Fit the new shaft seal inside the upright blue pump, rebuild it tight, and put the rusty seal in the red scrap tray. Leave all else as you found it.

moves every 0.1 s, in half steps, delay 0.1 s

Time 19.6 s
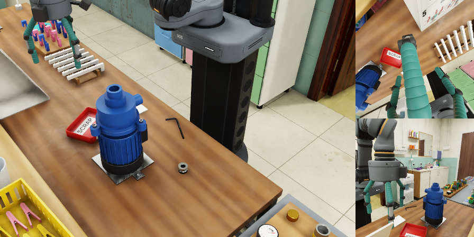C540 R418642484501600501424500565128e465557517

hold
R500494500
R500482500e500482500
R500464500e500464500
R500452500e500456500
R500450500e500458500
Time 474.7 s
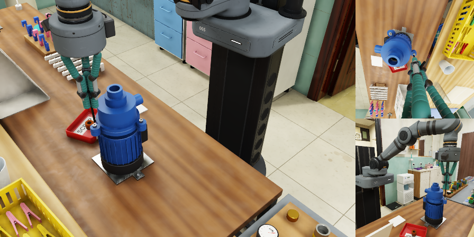C540 R453628415500600500519500402004e482561466

hold
R500500500
hold
hold
R497506499
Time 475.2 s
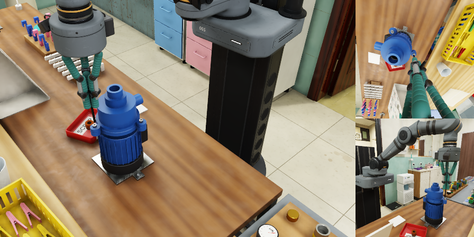C540 R453628415500600500523500403004e482561465

R497512499500502500500
R497514499
R500512500498510501500
R500508500498550501500
R500506500500594500500
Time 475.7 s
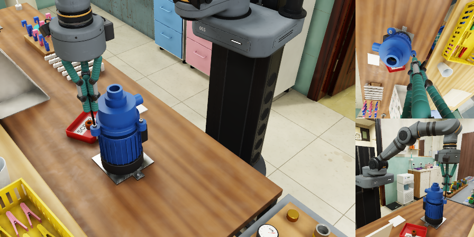C540 R453630415499600499514499401004e482560466

R500506500501614497500
R500506500501618497500e496506500
R503506501501618497500
R503506501499616498500
R503506501499618498500
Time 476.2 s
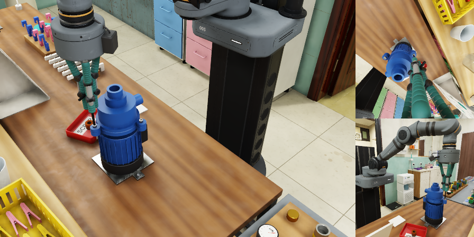C540 R453630415499600500420499440004e482560467

R503506501501618497500
R502504499500618496500
R502502499499618498500
R503502498499618498500
R503502498499612498500
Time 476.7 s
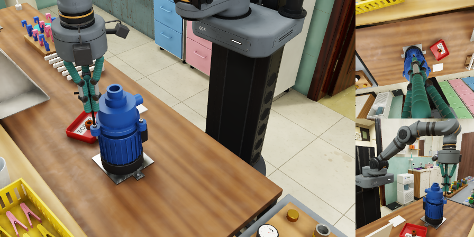C540 R453631415499600501411499546004e483560465

R501502497497586499500
R501502497497558499500
R500500500500478500500
hold
hold
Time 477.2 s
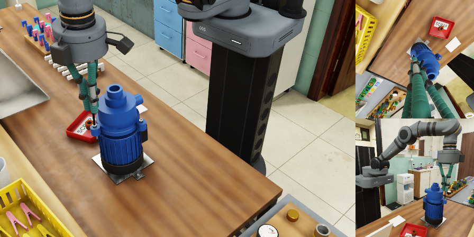C540 R453631415499600501432498573004e483559465

hold
hold
R500500500500480500500
R500500500500460500500
R500500500502460499500
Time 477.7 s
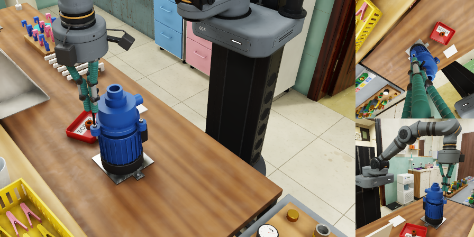C540 R453631415499600501424499565004e483559465

R500498500502470499500
R500490500500484500500
R503480501499492498500
R512474493499476498500
R521484485500454500500
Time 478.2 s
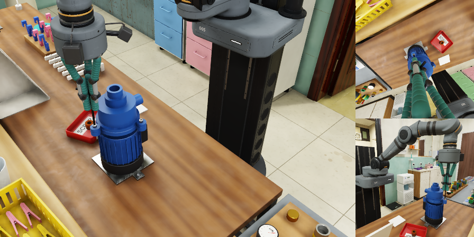C540 R454628415500600501412500547004e483560465

R530494475500436500500
R537498471500424500500
R539498479500420500500
R544498488500418500500
R546500499500420500500
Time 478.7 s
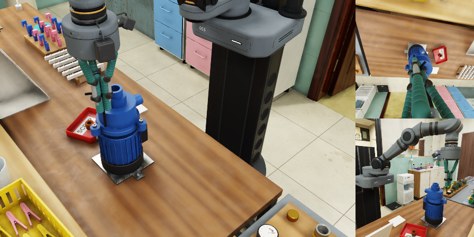C540 R463626409500600500402500482004e489560461

R546500507500420500500
R543500514500420500500
R540500520499418498500
R533504532500418500500
R527504538500418500500
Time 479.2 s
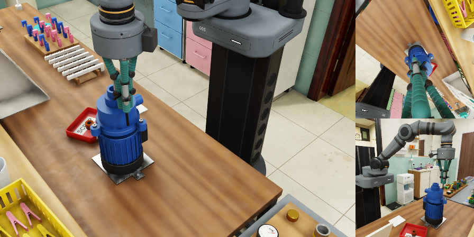C540 R475626412500600500444500417004e494551469

R523504535502414499500
R517504529502408499500
R512504516502406499500
R503502505500412500500e494506506
R500502500500432500500
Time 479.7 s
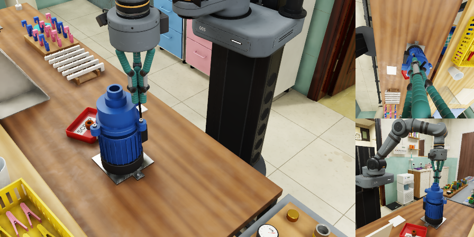C540 R480627419500600500525500403004e495548476

R500500500500456500500
R500500500500474500500
R500500500500486500500
R500500500500494500500
R500500500500498500500
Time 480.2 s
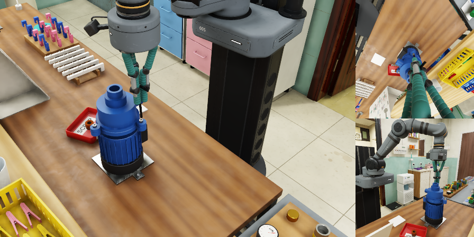C540 R479628420500600500555500416004e495548476

hold
hold
R500506500500502500500
R498514501
R498516501498502501500
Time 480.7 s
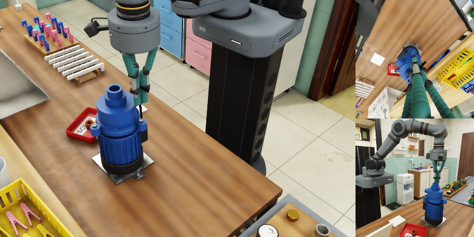C540 R479629420500600501555500416004e495549476

R500512500498510501500
R502506499498550501500
R502504499499592498500
R502504499501612497500
R502502499501616497500
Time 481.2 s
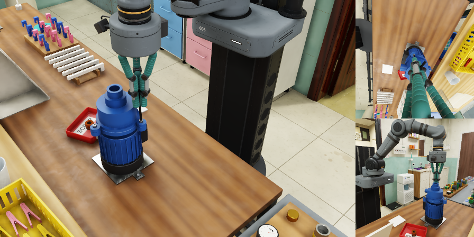C540 R479631420500600500498500400004e495548476

R504502500499618498500
R504502500499618498500
R504502500498616497500
R503502498500616496500
R503502498500616496500e497502499
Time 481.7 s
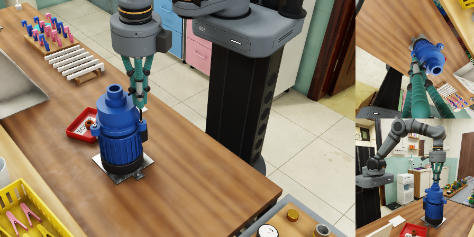C540 R479631420499600500409499458004e496547476

R505502497499616498500
R505502497499616498500
R505502497498616497500
R504502495495618496500
R503502493496614498500
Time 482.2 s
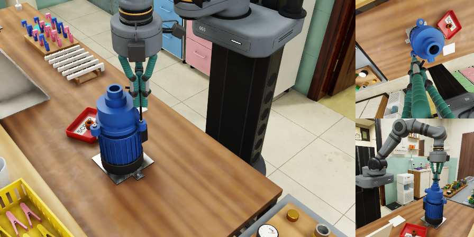C540 R480631420499600501421498561004e497547474

R500500500500500500500
hold
hold
hold
hold
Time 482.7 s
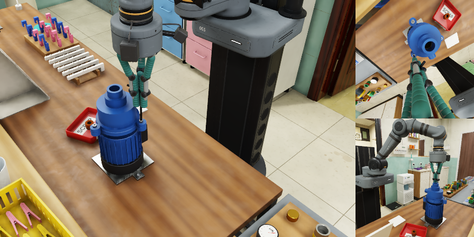C540 R480631420499600501421498561004e497546475

R502496499500502500500
R503476498497516499500
R506452499495534499500
R510418497494562501500
R512390497490590506500
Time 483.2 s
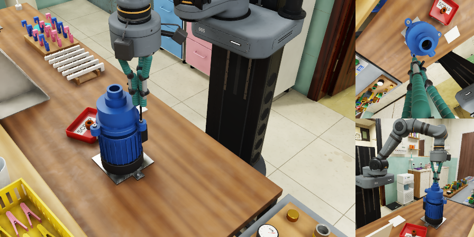C540 R480622419499600499441500580004e499544476

R507420508491602508500
R495442508488602507500
R487460517480602509500
R485470530475600513500
R484476533469598511500
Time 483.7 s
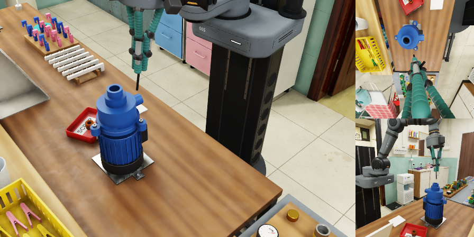C540 R479607423485598489531515594004e507536488

R483484526466596509500
R478502522465588507500e522484561
R477518520464578505500
R481520516472556503500
R489516509479536501500
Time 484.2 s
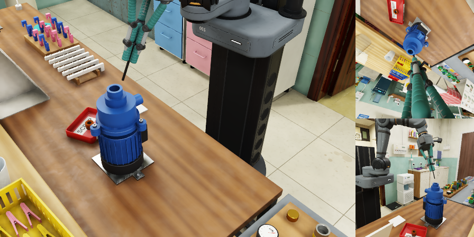C540 R474608430465591476582541539004e513532503

R495510503488522500500
R497506502493514500500
R497502502
hold
hold
